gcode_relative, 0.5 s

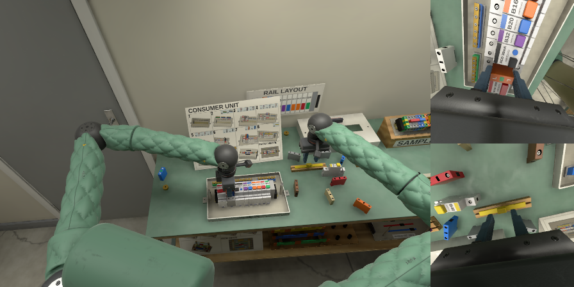R 777 -375 71, 0 0 -100, -22 98 0, 37. L 583 -45 76, 0 0 -100, -98 -22 0, 44. Camera 9 -181 992, 65 19 -73, 18 -98 -10

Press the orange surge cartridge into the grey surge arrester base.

T1 G91 G1 X-0.6 Y0.0 Z0.5
T2 G91 G1 X-0.4 Y0.5 Z-13.3 A0.0 B0.0 C0.0 S34.1
